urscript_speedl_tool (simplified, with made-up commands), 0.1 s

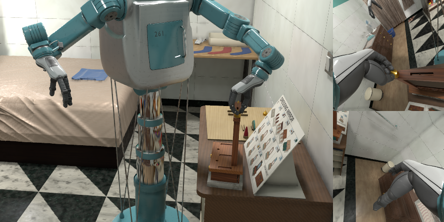R -349 437 1187, 0 100 1, 65 1 -76, 96, tips 15 -12 123, 21 106 124, 4 106 125. L 273 519 1297, -4 100 -2, 91 4 42, 8, tips 14 -37 123, 24 -60 125, 6 -59 124. Base. Camera 832, 1 38 93, 100 -1 0

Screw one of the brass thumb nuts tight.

right: speedl(in_tool([0.000, 0.000, 0.000, 0.00, 0.00, 0.00]), a=5)
right: rq_move(0)
right: set_thumb([0.000, 0.000, 0.000])
right: set_index([0.000, 0.000, 0.000])
right: set_middle([0.000, 0.000, 0.000])
left: speedl(in_tool([0.011, 0.000, 0.017, -0.03, 0.00, -0.69]), a=5)
left: rq_move(228)
left: set_thumb([0.000, 0.014, -0.001])
left: set_index([0.000, -0.010, 0.000])
left: set_middle([0.000, 0.000, 0.000])
set_base([0.000, 0.000, 0.00])
